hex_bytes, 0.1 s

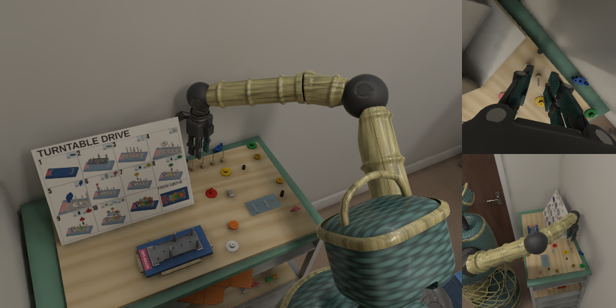R -37 956 956, 0 100 0, 57 0 82, 31. Camera 1059, 6 71 70, 100 -8 0

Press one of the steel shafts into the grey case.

8007FD7FF800800801B90
